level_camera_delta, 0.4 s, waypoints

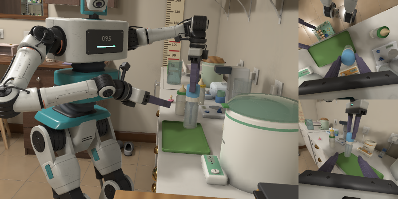R 57 313 1180, 73 32 61, 64 -1 -76, 80. L 200 278 1296, 1 100 -1, 29 0 96, 54. Base. Camera 453, 1 25 97, 100 -6 0

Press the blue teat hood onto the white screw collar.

R502501499500500500500 L500502500500501500522 B500500500
